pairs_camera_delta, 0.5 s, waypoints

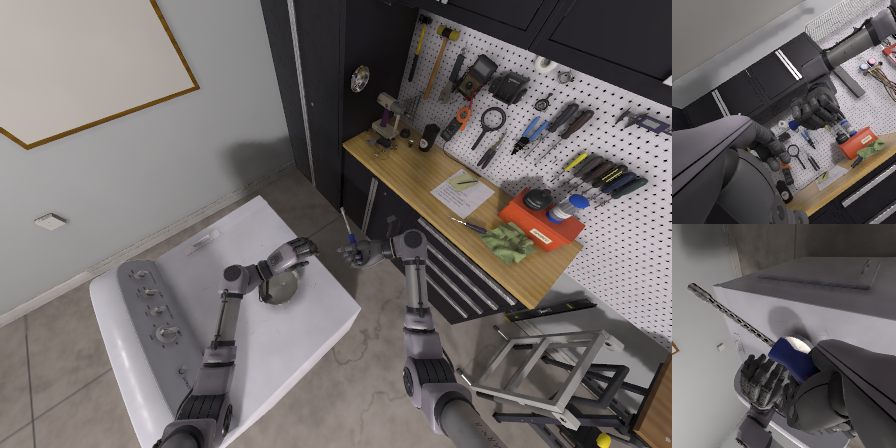R 4 78 679, -95 -2 -30, -29 37 89, 0, tips 19 63 106, 21 39 65, 5 38 65, -11 33 58, -27 36 53. L -87 114 765, 69 -1 72, -53 67 52, 53, tips 15 -13 124, 24 -81 125, 5 -82 125, -14 -82 122, -36 -83 109. Base. Head 0 60. Camera 1825, 0 -50 -87

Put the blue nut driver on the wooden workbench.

R: position x=-1 y=+53 z=+66 rotation rx=+0.6 ry=-0.5 rz=-4.5 grip=+1 thumb thumb_x=+6 thumb_y=+21 thumb_z=-19 index index_x=-1 index_y=-4 index_z=-1 middle middle_x=+0 middle_y=+4 middle_z=-5 ring ring_x=+0 ring_y=+2 ring_z=-2 little little_x=+0 little_y=+1 little_z=-1 | L: position x=+59 y=-25 z=-10 rotation rx=+6.9 ry=+20.5 rz=+1.4 grip=+1 thumb thumb_x=+0 thumb_y=+1 thumb_z=+0 index index_x=+0 index_y=+0 index_z=+0 middle middle_x=+0 middle_y=+0 middle_z=+0 ring ring_x=+0 ring_y=+0 ring_z=+0 little little_x=+0 little_y=+0 little_z=+0 | base forward=+0 left=+0 turn_left=+0.0 | head pan=+0.0 tilt=-0.1
